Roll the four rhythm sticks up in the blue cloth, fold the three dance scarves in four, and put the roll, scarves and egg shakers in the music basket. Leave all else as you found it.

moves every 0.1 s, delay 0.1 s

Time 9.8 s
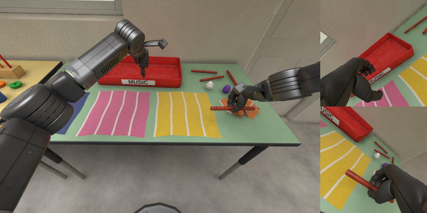C547 R574598343500600500500500600013t515532624i522559625m504560625r487561622l472557609e597493270 L484587389500600509493509401053t515487625i521419626m504419625r488418622l472418610e435561300 E491540

R481492508e499502505 L494509513502502500500t500497500i500505500m500505500r500505500l500503500
R489495504i498486495r501497499e500502503 L497505507t500496500i500504500m500504500r500504500
Re501501501 Lm500501500
Lt501488498i500507499m500503499
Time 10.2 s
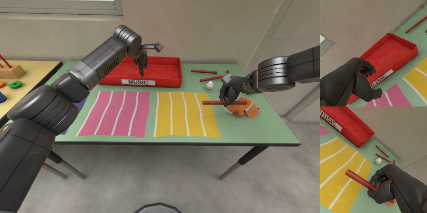C547 R568595346500600500500500600013t515532624i522559625m504560625r487561622l472557609e597494271 L482590394501599510490510401045t515484625i521424626m504424625r488423622l472421610e437562300 E491540

Lt500498500i500502500m500501500
L499500499t500501500i500499500
hold
hold
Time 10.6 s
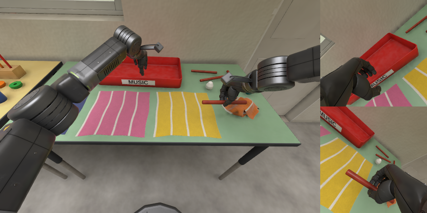C547 R568595346500600500500500600013t515532624i520559626m504560625r488560622l472557609e597494271 L482590394501599511490511401039t515480624i521426625m504425625r488424622l472422610e437562300 E491540

L499499499500501499500
hold
L499500498500500500500
hold
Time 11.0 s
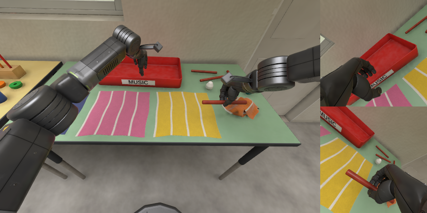C547 R568595346500600500500500600013t515532624i520559626m504560625r488560622l472557609e597494271 L482590394502599511489511401041t515481624i521425625m504425625r488424622l472422610e436562300 E491540

hold
L500500499
E502507
E509529
E518561
